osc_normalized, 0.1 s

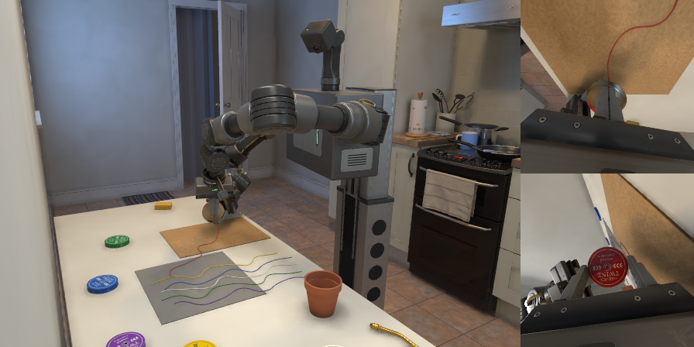R 482 52 70, 63 76 -18, -27 -1 -96, 69. L 487 73 74, -7 -38 -92, 99 -17 0, 0. Base. Camera 768 1237 503, -34 -91 -25, -94 35 0

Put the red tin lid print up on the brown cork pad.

[-0.001, 0.001, -0.002, 0.000, 0.000, 0.000, -0.15, -0.001, 0.001, -0.003, 0.000, 0.000, 0.000, 0.56, 0.000, 0.000, 0.000]
